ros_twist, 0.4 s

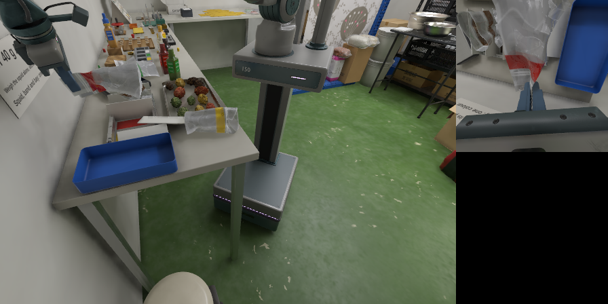R 657 -330 1026, -25 -20 -95, 52 80 -30, 2. Base. Camera 938 211 1236, -68 -31 -66, -42 91 0

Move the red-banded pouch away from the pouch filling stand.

twist: {linear: {x: 0.006, y: 0.022, z: 0.017}, angular: {x: -0.10, y: -0.41, z: 0.17}}
gripper: {position: 0.004}
cmd_vel: {linear: {x: 0.000, y: 0.000}, angular: {z: 0.000}}
